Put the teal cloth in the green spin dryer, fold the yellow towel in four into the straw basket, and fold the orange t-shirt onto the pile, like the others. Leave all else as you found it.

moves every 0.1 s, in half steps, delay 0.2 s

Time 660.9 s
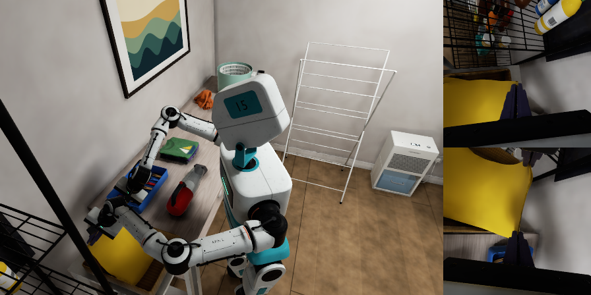C539 R381740438445583505421446527003e440659502 L366740395443582498421445527002e465687352

hold
hold
hold
R502500498 L502500498
R506500496 L506500496
R513502493 L511500491
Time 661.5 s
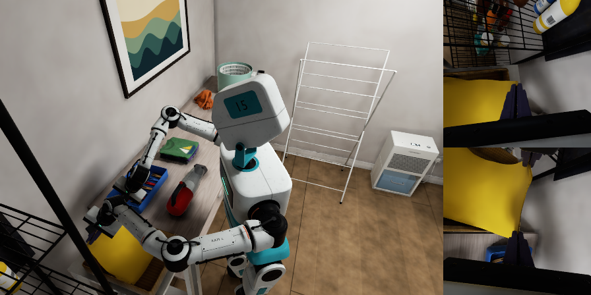C539 R380740438445583505421446527003e440659502 L366740396443582498421445527002e465687353

R517502489e503492490 L515502487500500498500
R521502485 L519504485
R525502484498502500500 L523504486498502498500
R525502484498502498500 L523504484
R525504484 L523504484
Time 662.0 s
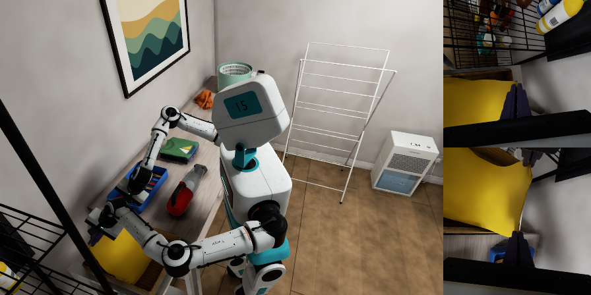C539 R385740436445583505421445528003e440658500 L369740393443582498421446528002e467687347

R525506484 L523504484
R525504484 L523504484500502498500e510492475
R523506486500502498500 L521506485
R525508486 L521508487500502498500
R525512486498502498500 L523512488
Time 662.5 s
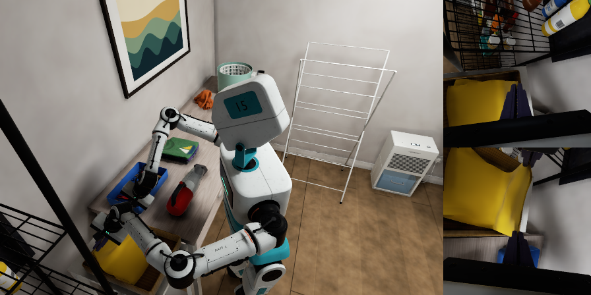C539 R391741431445584505421446529003e440658496 L376741388444583498421447529002e470687339

R523512488 L521512485498502498500
R523512488 L521512487
R525512486500502498500 L521512487
R525512486 L523512488500500498500
R523512488500502498500 L523512488500502496500
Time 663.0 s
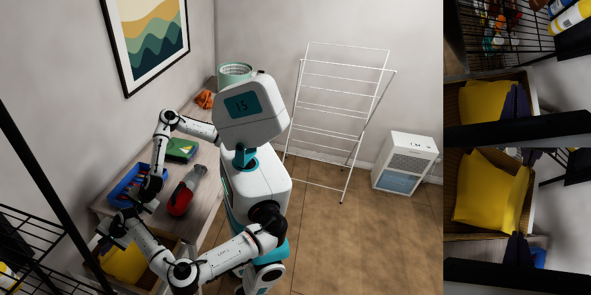C539 R398744427447584505420448530003e439658492 L382744385445584499420448531002e474688334

R523512488498502498500e501498482 L521512487
R525512488 L521512487498502498500
R525512488500502498500 L521514487
R523514488500502498500 L521514489498502498500
R521516487498502498500 L519516489
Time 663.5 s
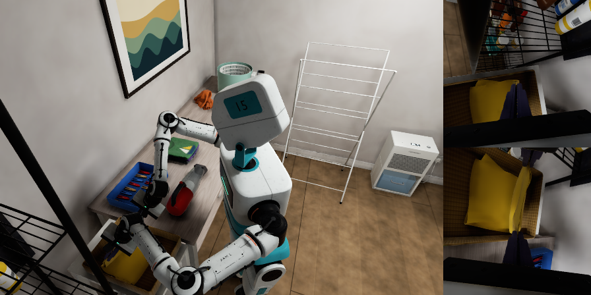C539 R405748424448585505420449532003e439659488 L388748382447585499420450532002e477690329

R521518487 L519518489
R521520489498502498500 L519520491498502498500
R521522491 L517522491
R519522491500502498500 L517522491498502498500
R519520491500502496500 L517522491498502498500
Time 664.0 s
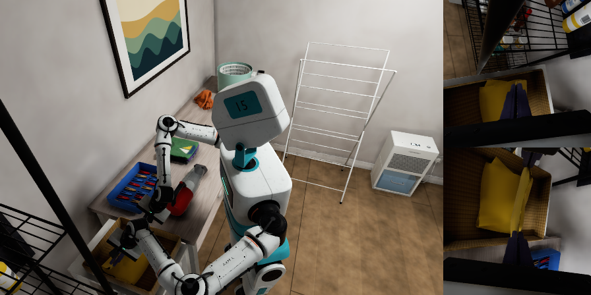C539 R410752421450586506420451534003e438662484 L393752379448585499420451534002e480692325

R519520491498502496500 L517520491498502496500
R519522489 L517522493
R519522489498502498500 L517522493498500498500
R519522491 L517522491498500498500
R517522493498500498500 L515522491498502498500
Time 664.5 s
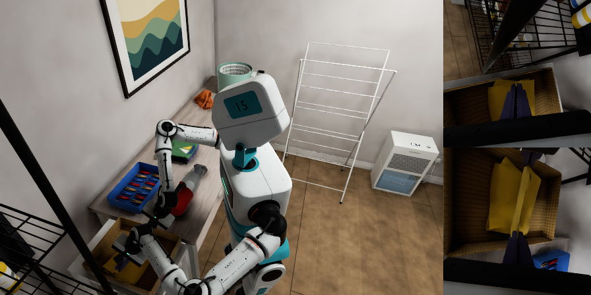C539 R416758418452587506419453535003e438665480 L397758377450586498419454535002e482694323

R517524493498500496500 L515524493498502498500
R517526493e501508484 L514526495498500496500
R515526493498500496500e501510486 L513526493498500496500
R510522495 L511524493498500498500
R508520497498500498500 L510520497498500498500
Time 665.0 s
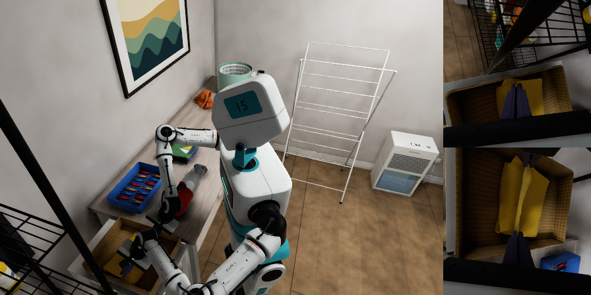C539 R420765416454589505418455536003e438668476 L401765375452588497418456537002e484696321

R508516499498500498500 L508516497
R506510498 L504510498498500498500
L502506498
hold
R500500500
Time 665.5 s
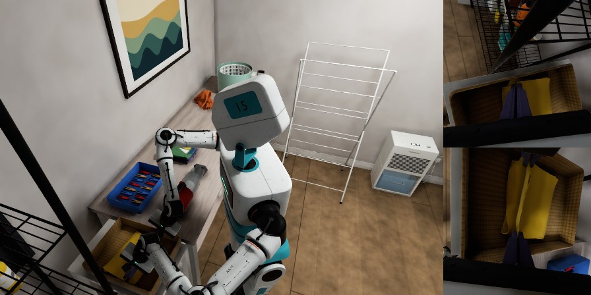C539 R422769415456589504417457537003e437671476 L403769374453588496417458537003e484698321

L500500500
hold
R500502500 L500502500
R502506498500502498500 L502506498
R506510498500502498514 L506510498500500500514
R508512497500500500504 L510514499502500498504
R510510497500500500518 L512512497500500498518
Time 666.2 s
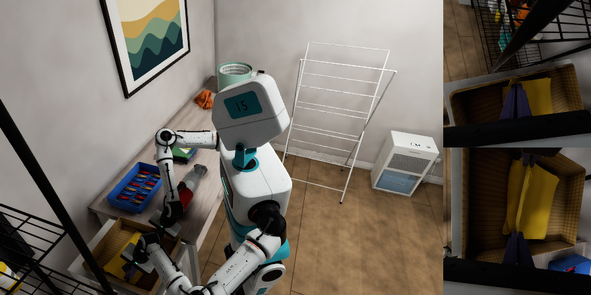C539 R423770415456590504417458537003e437672475 L404770373453588496417458537003e485698321

R512504497 L512504495
R516496495500500498516 L516498495500502500516e509492491
R519492493 L516492495
R517494493 L517492493500500500516
R516494495 L516494495
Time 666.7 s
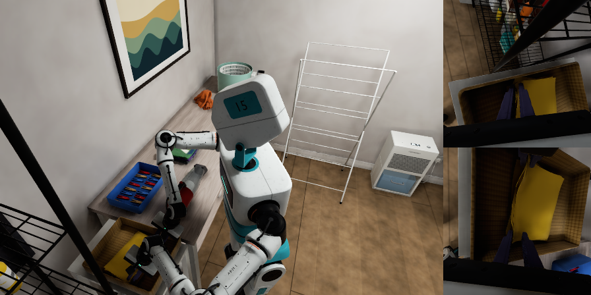C539 R426770414457590504417458537023e438672473 L408771372453588497418458538023e487698318

R514492495 L514492495
R512488497 L512488497
R508484497500500500503 L508484499
R506482498 L506482498
R506482498 L506482498
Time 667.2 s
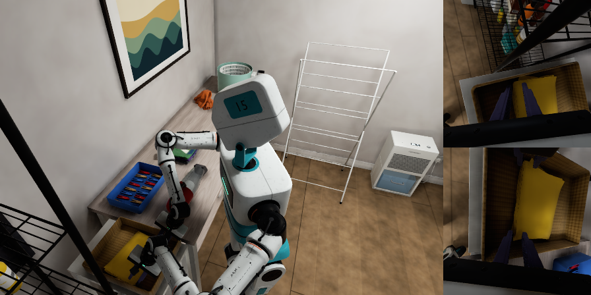C539 R430768412457590505417458537023e438671472 L411768371453588497417458537026e490696316

R506482498 L506482498
R506482498 L506482498500500500504
R506482498 L506480498
R506482498 L506480498
R506482500 L506482498
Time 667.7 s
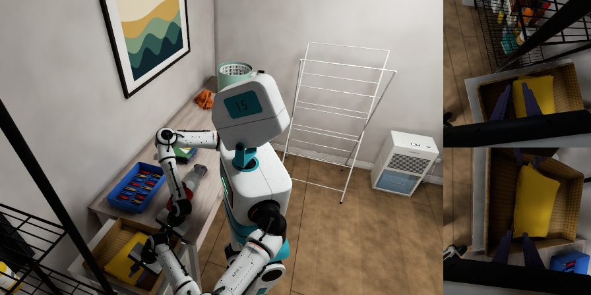C539 R432763412457590504417458537026e439668472 L413763371453588497417458537027e491694314

R504482498 L506484498500500500497
R504482498 L506482498
R506484498500500500504 L504482498
R506486500 L504484500
R504488498 L504490500
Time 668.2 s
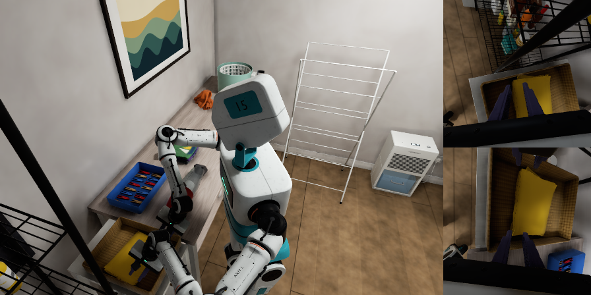C539 R433758412457590504417458537026e439665473 L415758370453588497418458537029e492692313

hold
R500498500500500500504
L500500500
hold
L500500500500500500504
hold
R500500500500500500503
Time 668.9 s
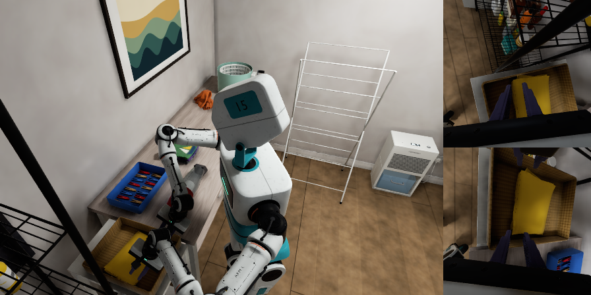C539 R434756412457590504417458537030e440664473 L415756370453588497418458537027e492691313

hold
L500500500500500500497
hold
R500500500500500500505
R498494504e504490502 L504494500502496498500
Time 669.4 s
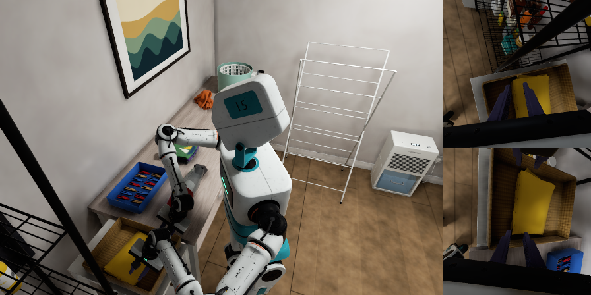C539 R434756412457590504417458537035e440664473 L415756370453588497418458537031e492691313

R495484512500496500500 L510484501504490498505
R492472522500494498500 L518472501506482498505
R490460527500492498505 L524464502508476499506e500480500
R488456531500490498500 L526460504510474499500
R488454533500488498505 L526458502510472497508
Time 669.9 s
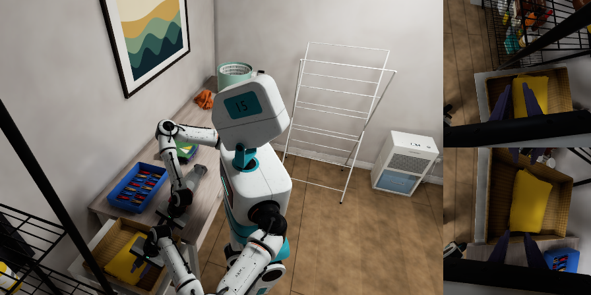C539 R432750416457590503415459534040e440660479 L419751371455589495413457525028e493689312

R488456533500488496500 L528458502510472497500
R488456533500490496504 L528458504510472497504
R488454531500490498500 L528458504510472497500
R488454531500490498504 L526458504510472497500
R488456533500490498500 L526458504510472499500
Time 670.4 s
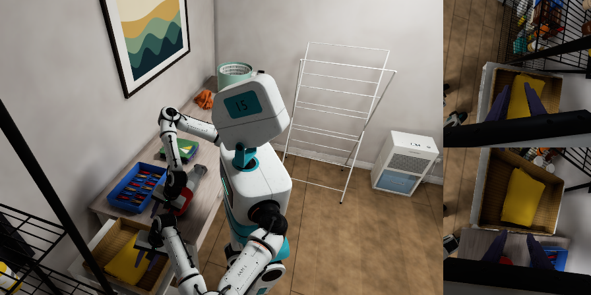C539 R429737425460591497411461524053e441654496 L427738371459591492409458494037e493685312

R488456533500490498504 L528458504510474499500
R488454533500488498500e520486558 L528458504510474497500
R488454533500488496500 L528458504510472497506
R490462527500492496500 L524466504508476497500
R493472520500494498500 L516474501506482496500
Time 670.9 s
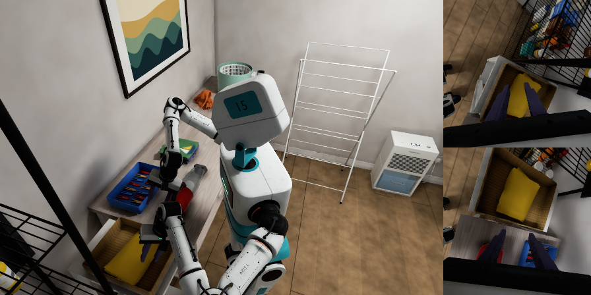C539 R425724434463592492408464514057e446651513 L434727372462592491414462467037e493680312

R495484510 L508486499504490498500
R498496504500500500505 L504496500502498500506
L500500500500500500497
hold
hold
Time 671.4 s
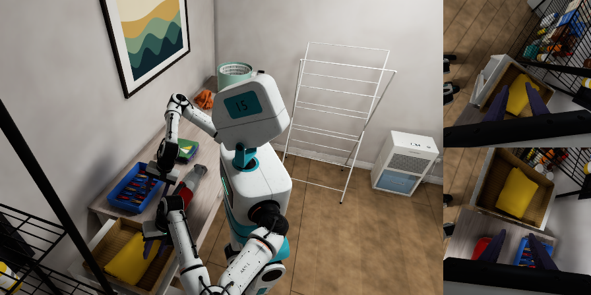C539 R425722436463593491407465513057e447651517 L436724372464593491416463461040e493678312

R500500500
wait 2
B499500501
R500500500500500500503 B498500507
B495500516
B492500527
L502500498 B488500536
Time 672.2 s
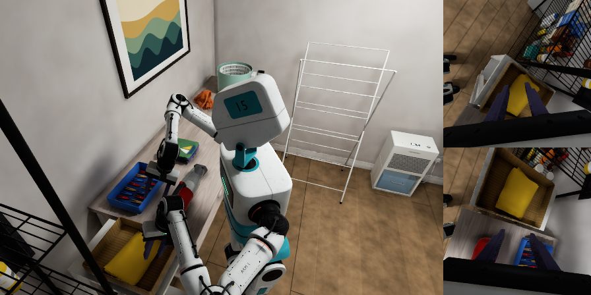C539 R425722435464593491407465511062e447651515 L437724371464593491416463460040e497678312

R502498498500500500494 B485499545
B483499553
L502498500 B481499561
R500500498500498500504 L502500498e502490502 B479499567
Le502490502 B477498572
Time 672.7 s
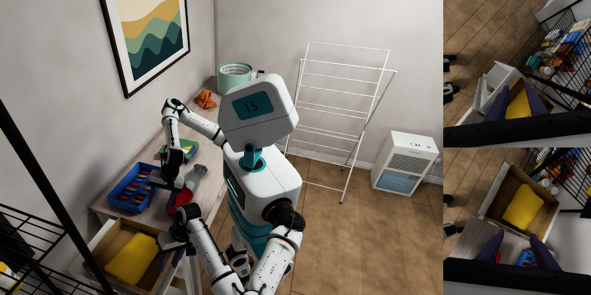C539 R435722416466593484407465494059e442651500 L460724356466593484425463445040e528678309

B476498576
B476498579
B475498580
B475498580
B475498578
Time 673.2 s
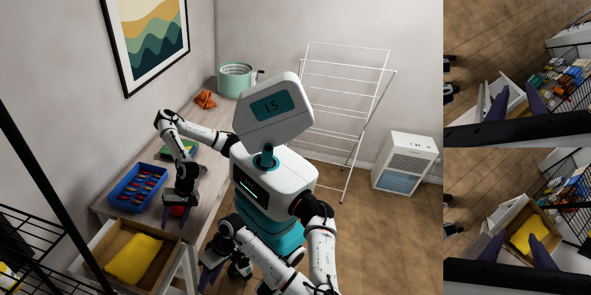C539 R457722392472593475413465466059e439651474 L498724342472593475444463425040e577677316

B476499575
L500500500 B478499571
B480499566
B481499560
B483499553
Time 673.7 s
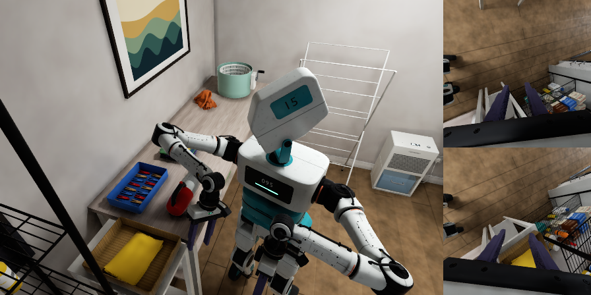C539 R482721377479593469424465445059e444651450 L534724339479593469465463414040e621677336

B486499545
R498502500 L498500500 B489499535
R496502500 L496500500 B492500525
B495500515
R498500502500502500500 L498500500
